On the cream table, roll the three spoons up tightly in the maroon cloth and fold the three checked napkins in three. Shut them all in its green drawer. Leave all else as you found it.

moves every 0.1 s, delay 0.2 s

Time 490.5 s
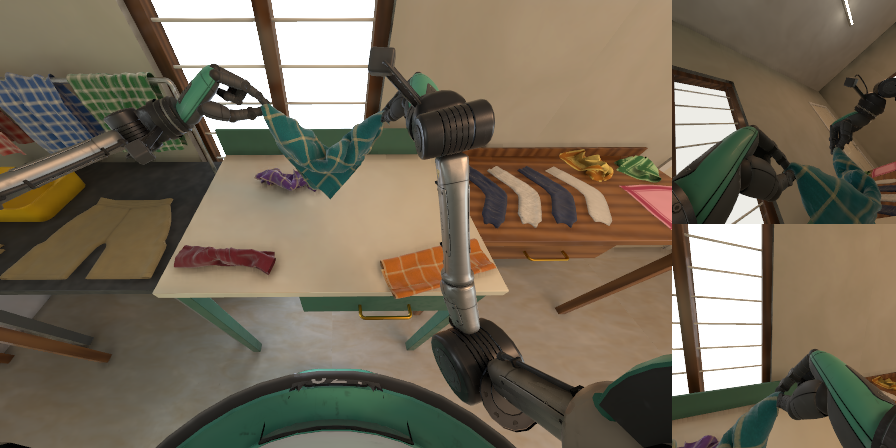C550 R522545360466568565550454574000t515541625i518553626m506545563r490543556l478541551e549594264 L461544359587541529464591479000t516460623i516445624m507455563r490457556l478458551e378542267 E500548

R492475501500496482500 L499528500495500505500
R492477501501498484500 L502527500494500504500
R492480501501499485500e509481524 L505525500493499504500
R492481500502500486500e509481522 L508524501493499505500
R491482500502500486500 L511521501493499505500
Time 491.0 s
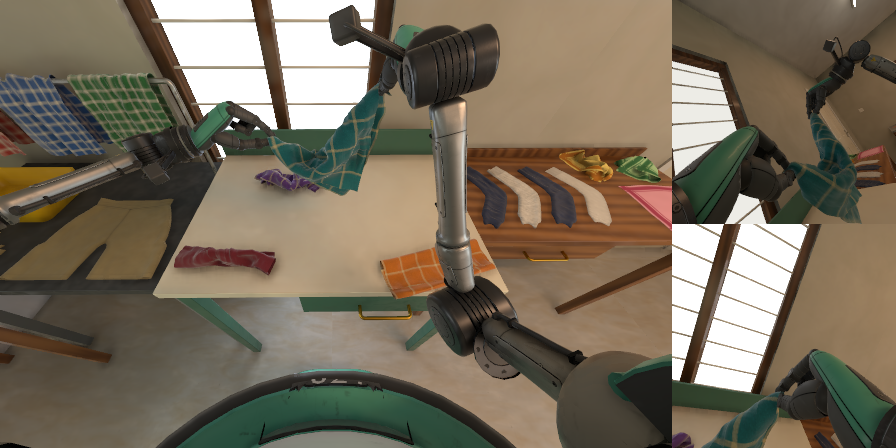C550 R518533361485575564529441576000t514541625i518553626m506545563r490543556l478541551e548585277 L461560359583550525458586470000t516460623i516445624m507455563r490457556l478458551e379544267 E500548

R490483499502501487500 L514520501492499504500
R490484499502501487500 L516519500492499504500
R490485499503501488500 L516518500493498504500
R491487499503502489500 L516516500493498504500
R492488499503502490500 L515515500493499504500
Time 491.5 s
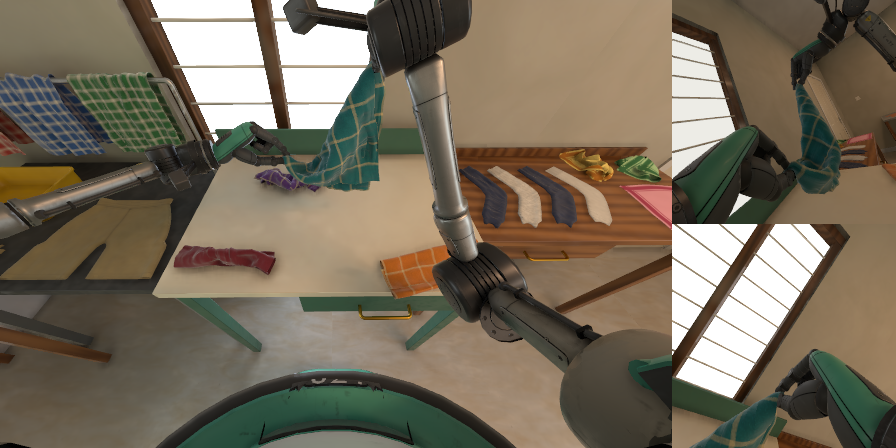C550 R514524361504574567514434573000t514541625i518553626m506545563r490543556l478541551e550576287 L467571359578559519452577458000t516460623i516445624m507455563r490457556l478458551e381545270 E500548

R493490499502502492500 L513512500494499503500
R496494500501501495500
L503502499499500501500
hold
R500500499
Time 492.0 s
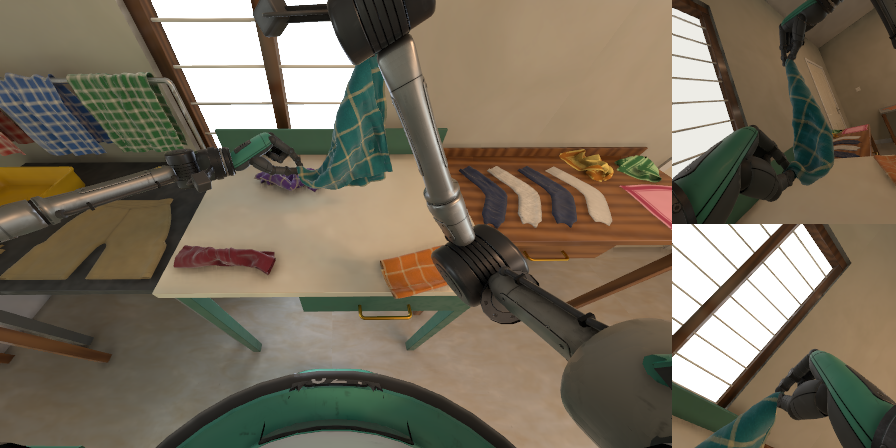C550 R511520361516571569507430571000t514541625i518553626m506545563r490543556l478541551e549571291 L473577359575564515450571451000t516460623i516445624m507455563r490457556l478458551e383545273 E500548

hold
hold
hold
hold
L500500500
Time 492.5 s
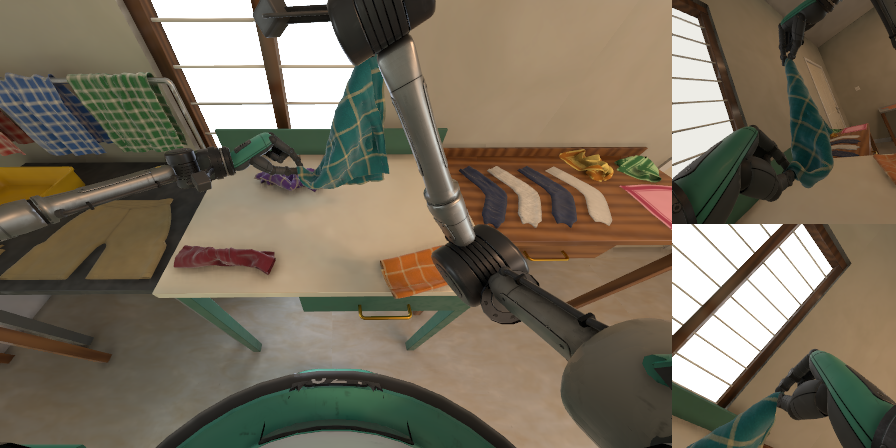C550 R511520361516571569507430571000t514541625i518553626m506545563r490543556l478541551e549571291 L473577359575564515449571451000t516460623i516445624m507455563r490457556l478458551e383545273 E500548

hold
hold
hold
hold
hold
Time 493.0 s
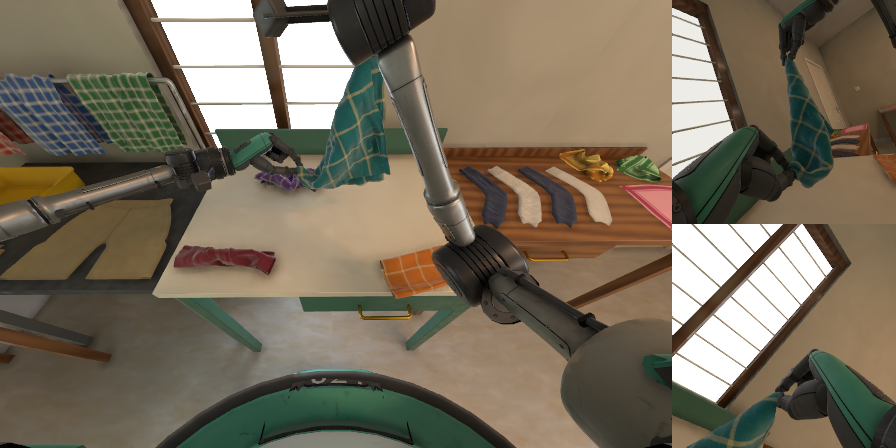C550 R511520361515571569507430571000t514541625i518553626m506545563r490543556l478541551e549571291 L473577359575564515449571451000t516460623i516445624m507455563r490457556l478458551e383545273 E500548

hold
hold
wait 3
L504504499t500493498i501507498m500500501r500500501l500500501
L508508498t500498499i500502499m500500503r500501502l500500503
L511510497t499505501i499496501m499501508r500501505l501502506
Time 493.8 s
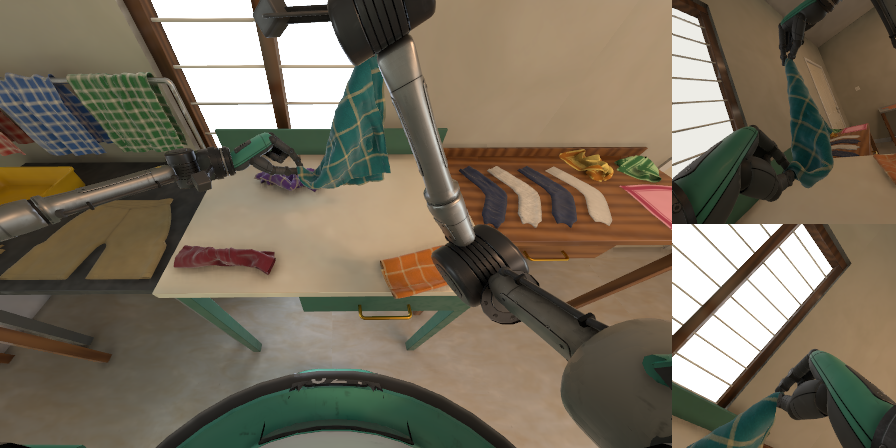C550 R511520361515571569507430571000t514541625i518553626m506545563r490543556l478541551e549571291 L473577359575564515449571451000t516460623i516445624m507455563r490457556l478458551e383545273 E500548

L511509498t499506501i499494501r500502505l501502507
L511510498t500510501i499490501
L509510498i499493500m500500502r500500502l500501503
L506506498t500504500m500500502r500500502
Lm500500502
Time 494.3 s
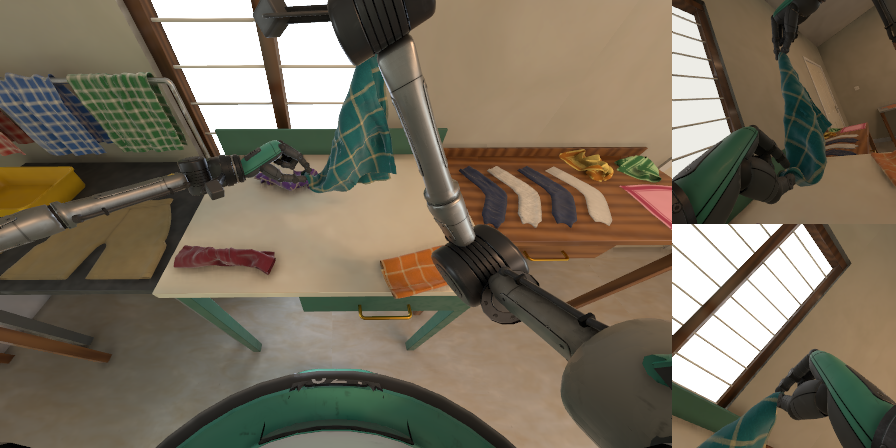C550 R511520361515571569507430571000t514541625i518553626m506545563r490543556l478541551e549571291 L477581358575564515449571451001t515465624i516441625m506456570r490459561l479460557e385548274 E500548

Lm500500502r500500502
Lm500500502r500500502
hold
Lr500501501
Lr500501501
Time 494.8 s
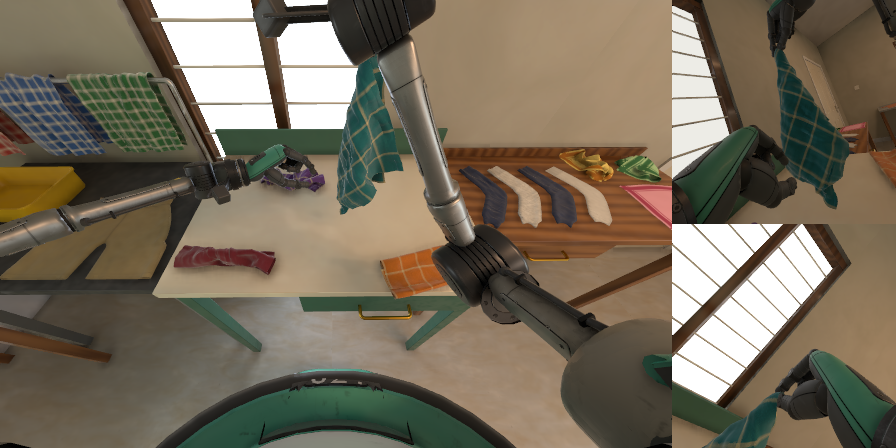C550 R511520361515571569507430571000t514541625i518553626m506545563r490543556l478541551e549571291 L479583358575564515449571451010t515471624i515435625m506456573r490459564l478461559e385549274 E500548

hold
hold
hold
hold
R498499501504501500500 L494498497498497498500t500502500i500499500
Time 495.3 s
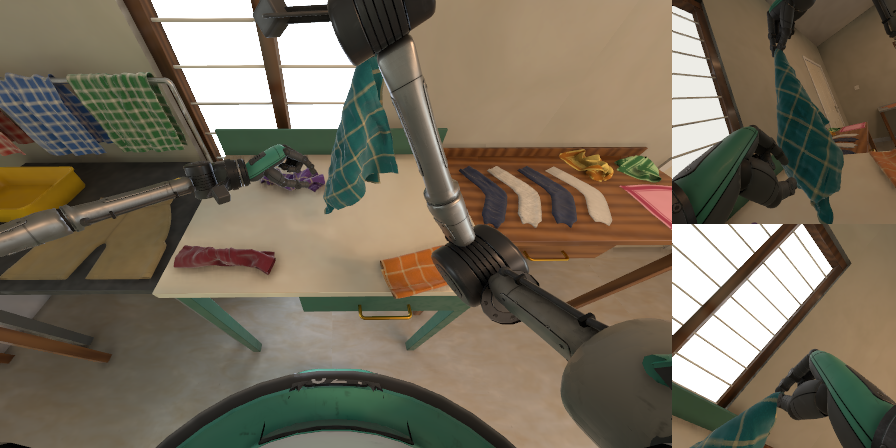C550 R511520361515571569507430571000t514541625i518553626m506545563r490543556l478541551e549571291 L479583358575564515449571451010t515471624i515435625m506456574r490460566l478461559e385549274 E500548

R496498502508501499500 L487497494496494496500t500503500i500497500
R494497502511502499500 L481496492494493494500t500503500
R494497501512503499500 L480496491494493494500t500503500i500497500
R493497502513503499500 L480496490493491493500t500503500i500497500
R494497503514503498500 L480496490493490493500t500503500
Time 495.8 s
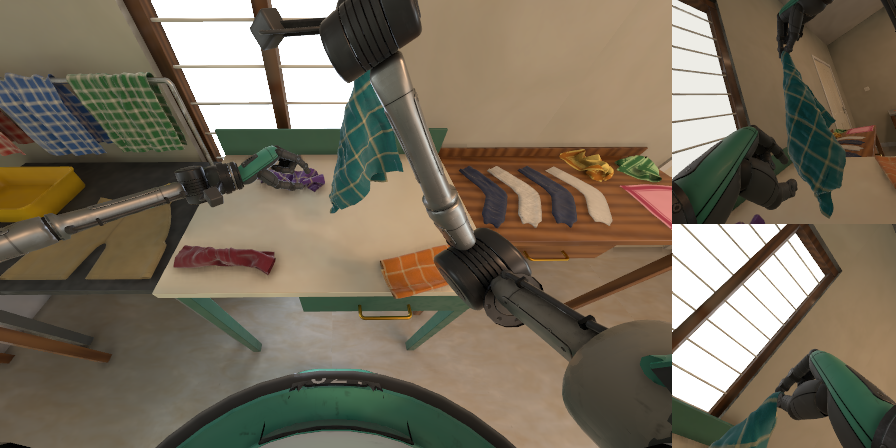C550 R510519362517564575508424564000t514541625i518553626m506545563r490543556l478541551e550572290 L475582356577562517456570444013t515473624i515433625m506456574r490460566l478461559e382549270 E500548

R494497503514503498500 L481497490493490492500t500503500i499497500
R494498503512502499500 L483497490493491492500
R496498502508501499500 L489498493495494494500
Le497494497
Lt500501500i500499500
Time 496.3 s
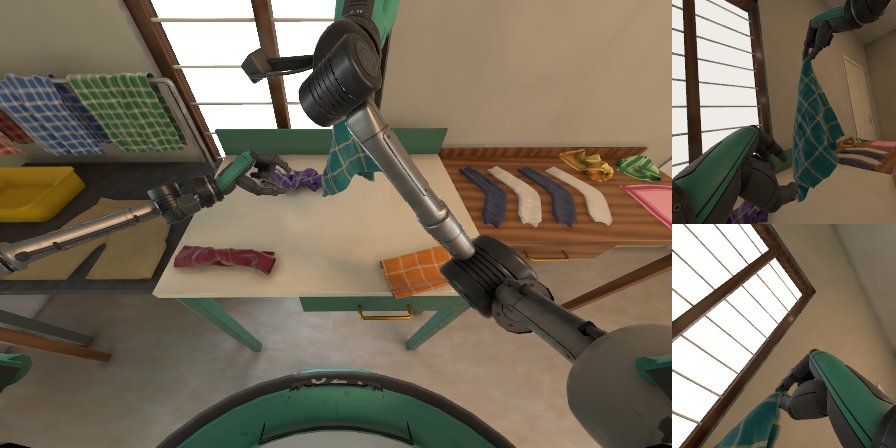C550 R507517364523545586508411545000t514541625i518553626m506545563r490543556l478541551e553575288 L465580351581554523475567430019t515477624i515429625m506456574r490460566l478461559e376549258 E500548

R499499501503501500500 L498499497498496497500
R497499502507502499500 L496500493495492493500
R495498502510502498500 L495500490493489490500
R495498502510502498500 L496500489493488489500
R496498502509502498500 L498501489493488488500
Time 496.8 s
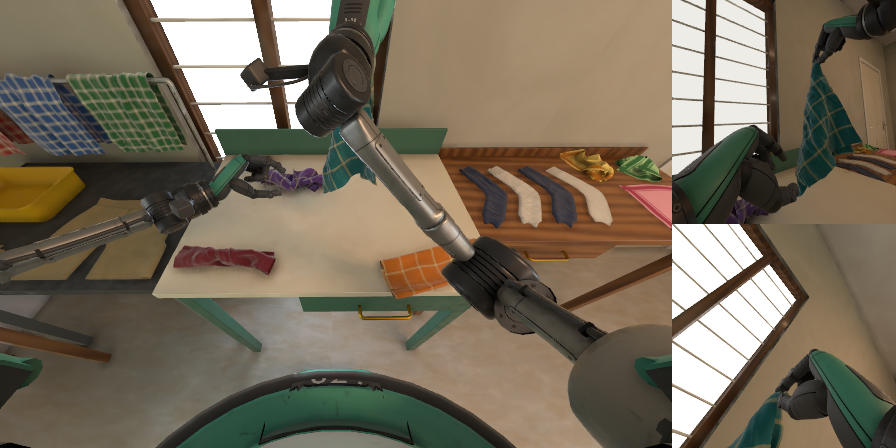C550 R506516364525539589508408538000t514541625i518553626m506545563r490543556l478541551e553575288 L463580349583550526485565425021t515478624i515428625m506456574r490460566l478461559e374549254 E500548

R497498502509502498500 L499502490493487488500
R497498503509501498500 L499502490493487487500e504521478
R496498503509501498500 L499502490493487487500e504517481
R496498502508502498500 L499502491494486487500
R495499502508502498500 L500502491494486487500
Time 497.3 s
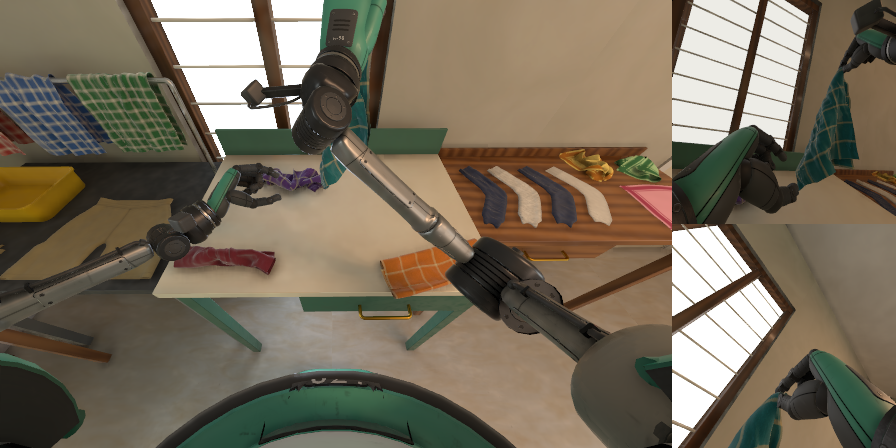C550 R504515366529524593506403524000t514541625i518552626m506545563r490543556l478541551e555575288 L462580345585538537511556418021t515478624i515428625m506456574r490460566l478461559e375558243 E500548

R496499502507501498500 L500502491494486487500
R497499502507501498500 L501503491495487487500
R498498501506501498500 L502503492495487487500
R498499501506501498500 L502502493495487488500
R498499501505501499500 L503502493496487488500
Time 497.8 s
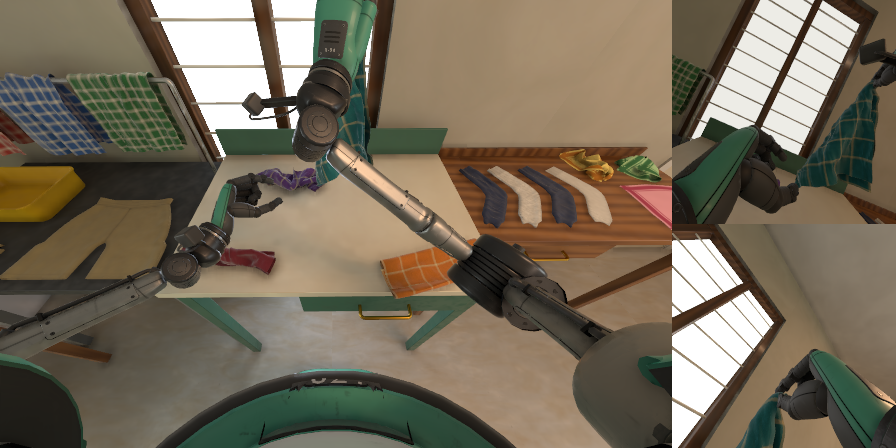C550 R502513367532509594502400509000t514540625i518552626m506545563r490543556l478541551e556574288 L462580340580522555545539420021t515478624i515428625m506456574r490460566l478461559e376563237 E500548

R498499502505501499500 L503503493496488488500
R498499502504501499500 L504503494497489488500
R499499501503501499500 L504502495497489489500
R499500500502500499500 L505502496498489489500
R499499500502500499500 L505502496498489490500
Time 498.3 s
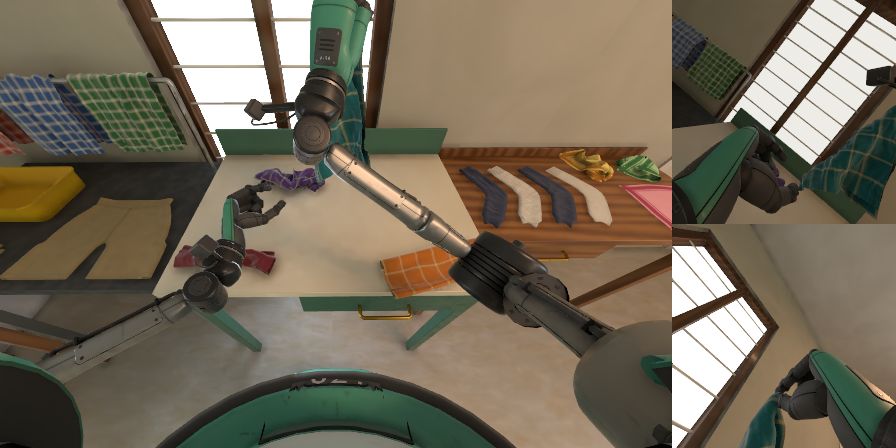C550 R501513368534500594500400500000t514540625i518552626m506545563r490543556l478541551e556573289 L463581338570511571568522430021t515478624i515428625m506456574r490460566l478461559e383573234 E500548

L505503497498490491500
R500499500501501500500 L505502498498491491500
L505502498499492492500
L504502498499493493500
R500500500 L503501499499496495500
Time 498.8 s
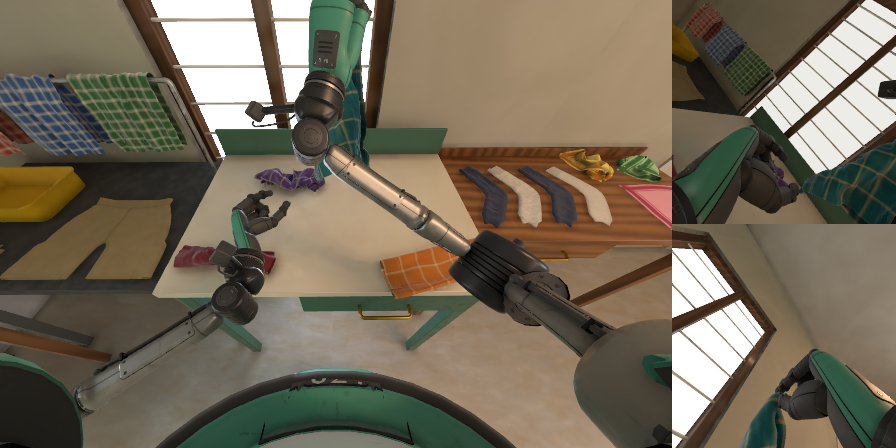C550 R501512368534497594499400497000t514540625i518552626m506545563r490543556l478541551e556573289 L464582336558504581581508442021t515478624i515428625m506456574r490460566l478461559e393585231 E500548

L501500500
hold
hold
hold
hold
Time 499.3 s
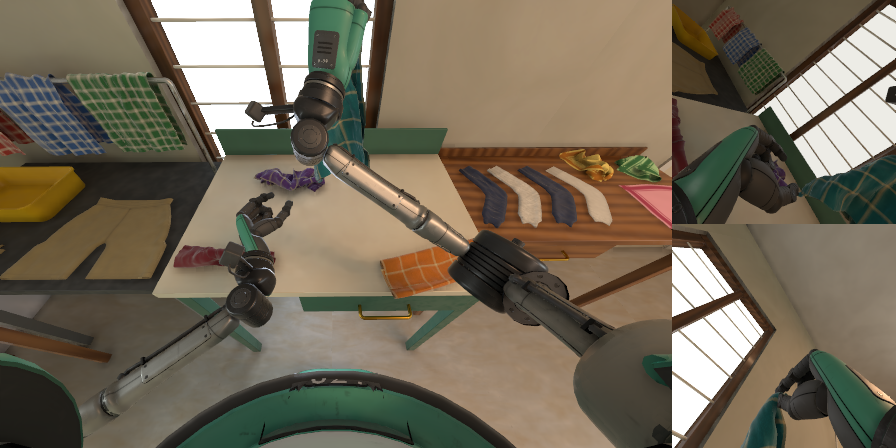C550 R501512368535496594499400497000t514540625i518552626m506545563r490543556l478541551e556573289 L466582336552500586586499448021t515478624i515428625m506456574r490460566l478461559e398588231 E500548

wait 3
R499499500502498497500
R498499499504496494500
R498499499506495492500
R498499498506495492500
R498499498506495491500
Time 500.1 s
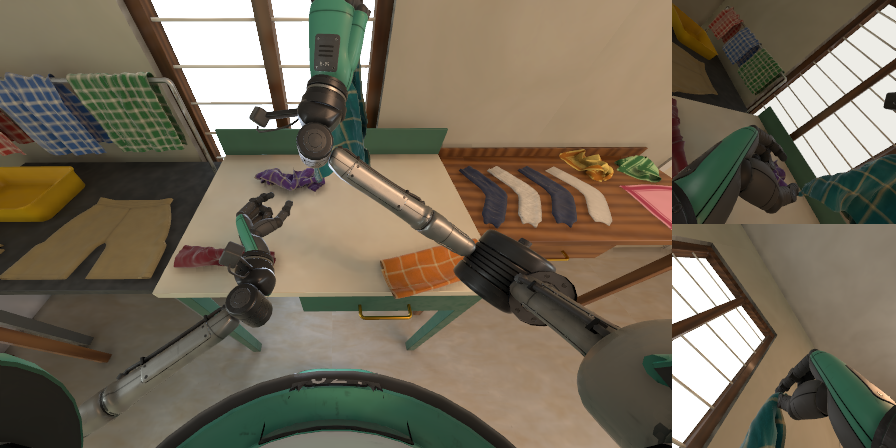C550 R500512368531492595494400493000t514540625i518552626m506545563r490543556l478541551e558572289 L466582336552500586586499448021t515478624i515428625m506456574r490460566l478461559e398588231 E500548

R498499498506495491500
R498499499506494490500
R497499499505493489500
R497499499505493488500e523488500
R497499499505494487500
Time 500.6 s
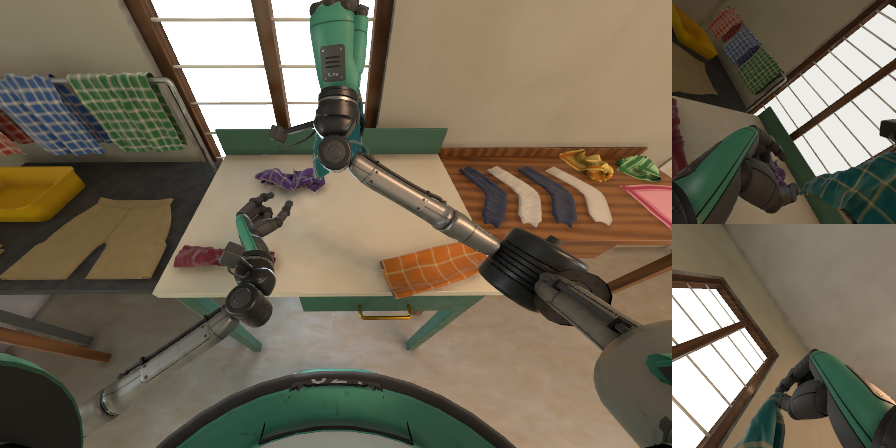C550 R499511367520477595479404482000t514540625i518552626m506545563r490543556l478541551e567571289 L466582336552500586586499448021t515478624i515428625m506456574r490460566l478461559e398588231 E500548

R497499499506494486500
R497500499505493485500
R498498499505493485500
R498498500505494484500
R498498500505495483500
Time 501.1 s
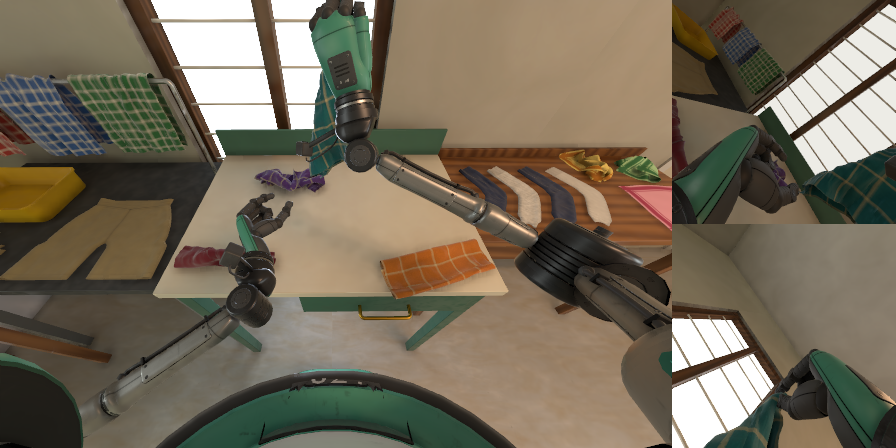C550 R496511367502466594459414470000t513540625i518552626m506545563r490543556l478541551e578565289 L466583336552500586586499448021t515478624i515428625m506456574r490460566l478461559e398588231 E500548

R498499500504496482500
R498498499503496482500
R498498500503496481500
R498498500502496481500e519474498
R499497501502497481500
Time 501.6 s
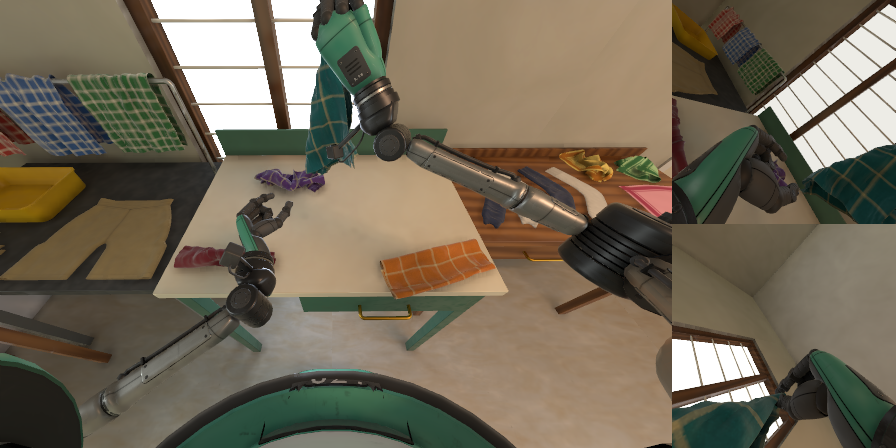C550 R494510366484462591439432460000t513540625i518551626m506545563r490543556l478541551e588557288 L466583336552500586586499448021t515478624i515428625m506456574r490460566l478461559e398588231 E500548

R499497501501497480500
R499498501500498480500
R499497501499499480500
R498497501499500480500
R499497501499502480500
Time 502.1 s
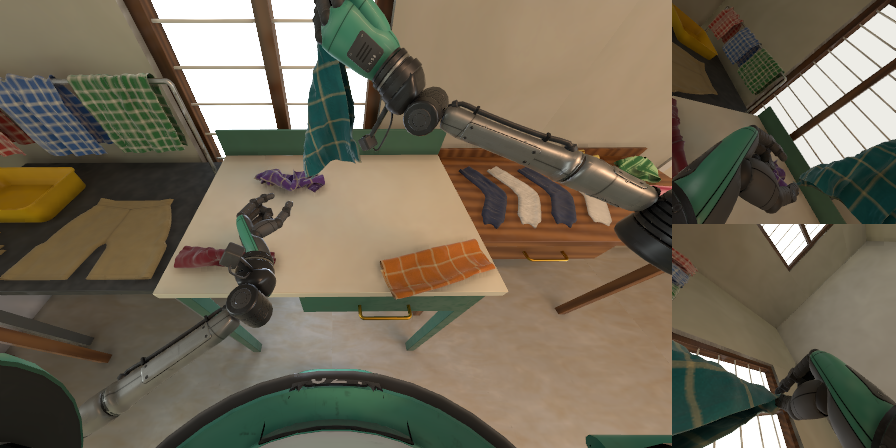C550 R493510367467469589421457456000t512540625i518551626m506545563r490543556l478541551e596544287 L466583336552500586586499448021t515478624i515428625m506456574r490460566l478461559e398588231 E500548

R500498501499503481500
R501497502498504481500
R500497503498505481500
R499498503497506482500e494502505
R500499503497507483500
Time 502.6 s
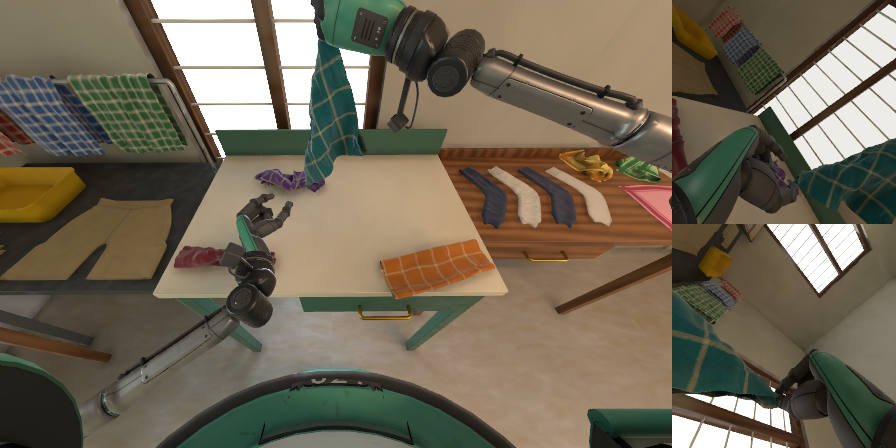C550 R493509368463483591409486461000t512541625i518551625m506545563r490543556l478541551e600533285 L466583336552500586586499448021t515478624i515428625m506456574r490460566l478461559e398588231 E500548

R502500504497508484500
R503498504498510485500
R502499504497511486500
R502499504498511487500
R502499505498511489500
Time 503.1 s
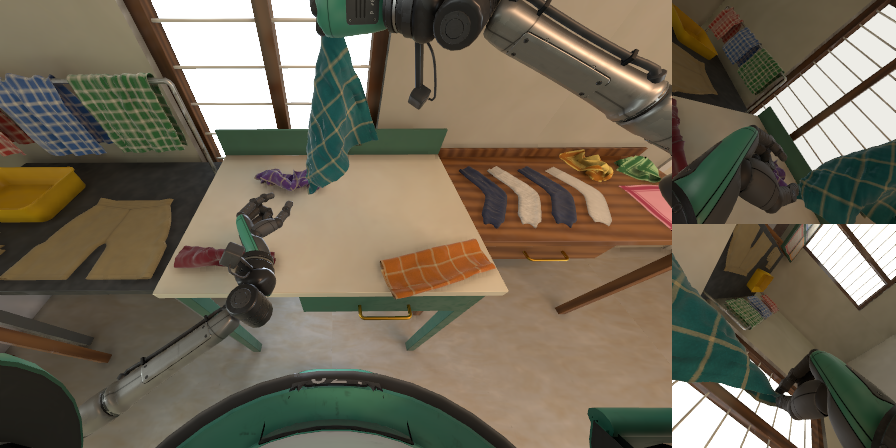C550 R494509370474496596404511474000t511541625i518550625m506545563r490543556l478541551e597531288 L466583336552500586586499448021t515478624i515428625m506456574r490460566l478461559e398588231 E500548

R503501505499512490500
R503501505499512490500
R503500504500511491500
R502500504500511492500
R502501504500511493500
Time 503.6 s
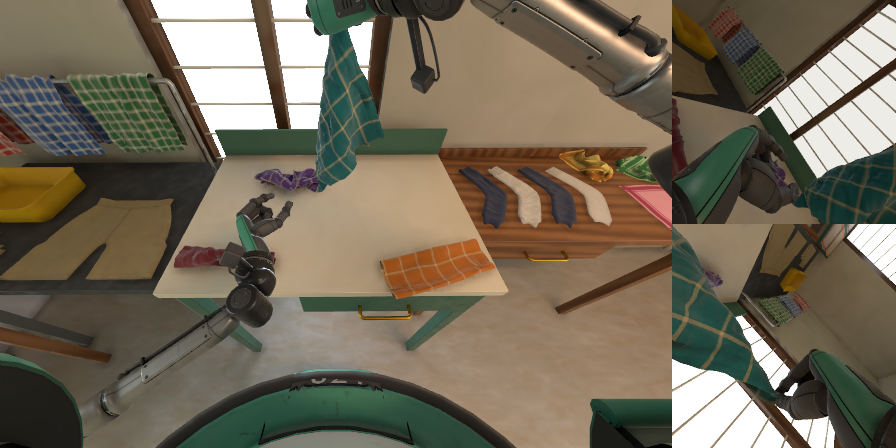C550 R496510373493502600405529493000t511541624i519550625m506545563r490543556l478541551e592527292 L466583336552500586586499448021t515478624i515428625m506456574r490460566l478461559e398588231 E500548

R502500504500511494500
R502501504501510495500
R502501504501509495500
R502501503501508496500
R501500502501506498500
